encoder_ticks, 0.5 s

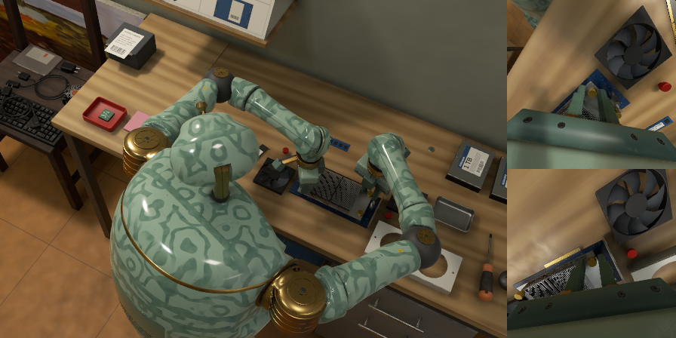R joints 95 21 -91 79 115 -102 87, 579 -97 38, 0 0 -100, 5 -100 0, 25. L joints 93 21 -91 104 113 -107 -103, 460 46 39, -1 1 -100, 64 77 0, 25. Torso joints 219. Base. Camera -265 -467 1419, 40 39 -83, 73 -69 2
3133,2286,1010,2943,3355,892,3037,25,3103,2289,1012,3237,3338,832,882,25,219,0,0,2048

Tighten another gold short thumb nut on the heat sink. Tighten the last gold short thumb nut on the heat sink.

3068,2284,1112,2944,3322,803,2294,25,3185,2287,916,3239,3342,951,1613,25,219,0,0,2048
